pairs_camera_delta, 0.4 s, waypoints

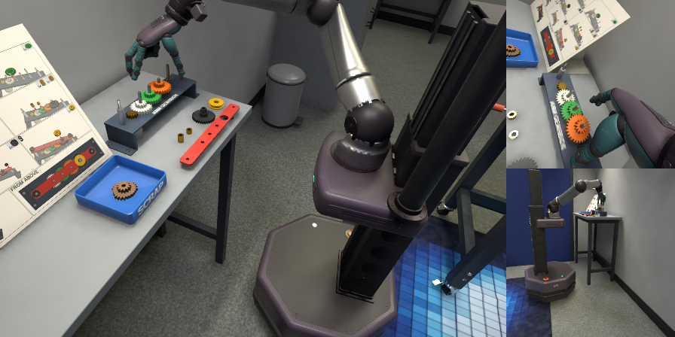R -239 -241 832, -11 74 67, -93 16 -32, 96, tips 16 -12 123, 23 103 125, 6 106 126, -10 41 66, -21 39 59. Base. Camera 1357, 10 -73 -68

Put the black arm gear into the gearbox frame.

position x=+57 y=+7 z=+3 rotation rx=-1.0 ry=+11.2 rz=+10.1 grip=-32 thumb thumb_x=-1 thumb_y=+23 thumb_z=+0 index index_x=+1 index_y=-18 index_z=+0 middle middle_x=+0 middle_y=-22 middle_z=-1 ring ring_x=+0 ring_y=+0 ring_z=+0 little little_x=+0 little_y=+0 little_z=+0 | base forward=+0 left=+0 turn_left=+0.0
